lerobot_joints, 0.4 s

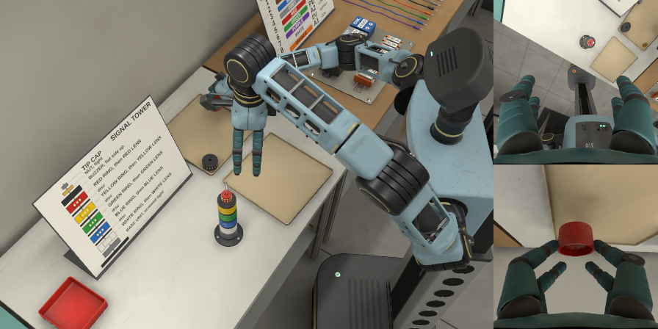R joints 45 55 -52 84 -145 59 143, 633 -418 85, 59 -24 -77, 38 93 0, 44, tips 19 -30 131, 19 31 131, -19 23 130, -19 -23 130. L joints 151 6 -134 55 -26 106 -57, 469 99 515, 0 0 -100, 0 -100 0, 112, tips 19 66 131, 19 -66 131, -19 -66 131, -19 66 131. Torso joints 709. Base. Camera 421 740 1331, 5 -58 -81, -100 -9 0
{"right_j1.pos": 45.1, "right_j2.pos": 54.8, "right_j3.pos": -51.7, "right_j4.pos": 83.6, "right_j5.pos": -144.8, "right_j6.pos": 59.1, "right_j7.pos": 143.0, "right_grip.pos": 40, "right_thumb_x.pos": 18.9, "right_thumb_y.pos": -30.0, "right_thumb_z.pos": 130.9, "right_index_x.pos": 18.6, "right_index_y.pos": 30.6, "right_index_z.pos": 131.3, "right_middle_x.pos": -18.6, "right_middle_y.pos": 22.7, "right_middle_z.pos": 130.0, "right_ring_x.pos": -18.6, "right_ring_y.pos": -22.6, "right_ring_z.pos": 130.1, "left_j1.pos": 151.0, "left_j2.pos": 6.3, "left_j3.pos": -133.8, "left_j4.pos": 55.0, "left_j5.pos": -25.7, "left_j6.pos": 106.3, "left_j7.pos": -56.8, "left_grip.pos": 100, "left_thumb_x.pos": 18.6, "left_thumb_y.pos": 66.1, "left_thumb_z.pos": 131.0, "left_index_x.pos": 18.6, "left_index_y.pos": -66.1, "left_index_z.pos": 131.0, "left_middle_x.pos": -18.6, "left_middle_y.pos": -66.1, "left_middle_z.pos": 131.0, "left_ring_x.pos": -18.6, "left_ring_y.pos": 66.1, "left_ring_z.pos": 131.0, "t1.pos": 708.7, "forward.pos": 0.0, "left.pos": 0.0, "turn_left.pos": 0.0}

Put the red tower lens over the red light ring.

{"right_j1.pos": 49.9, "right_j2.pos": 60.0, "right_j3.pos": -51.6, "right_j4.pos": 100.8, "right_j5.pos": -130.4, "right_j6.pos": 61.7, "right_j7.pos": 125.9, "right_grip.pos": 27, "right_thumb_x.pos": 18.9, "right_thumb_y.pos": -24.6, "right_thumb_z.pos": 130.0, "right_index_x.pos": 18.6, "right_index_y.pos": 22.8, "right_index_z.pos": 130.3, "right_middle_x.pos": -18.6, "right_middle_y.pos": 23.1, "right_middle_z.pos": 130.2, "right_ring_x.pos": -18.6, "right_ring_y.pos": -23.1, "right_ring_z.pos": 130.0, "left_j1.pos": 151.0, "left_j2.pos": 6.3, "left_j3.pos": -133.8, "left_j4.pos": 55.0, "left_j5.pos": -25.7, "left_j6.pos": 106.2, "left_j7.pos": -56.8, "left_grip.pos": 100, "left_thumb_x.pos": 18.6, "left_thumb_y.pos": 66.1, "left_thumb_z.pos": 131.0, "left_index_x.pos": 18.6, "left_index_y.pos": -66.1, "left_index_z.pos": 131.0, "left_middle_x.pos": -18.6, "left_middle_y.pos": -66.1, "left_middle_z.pos": 131.0, "left_ring_x.pos": -18.6, "left_ring_y.pos": 66.1, "left_ring_z.pos": 131.0, "t1.pos": 709.0, "forward.pos": 0.0, "left.pos": 0.0, "turn_left.pos": 0.0}
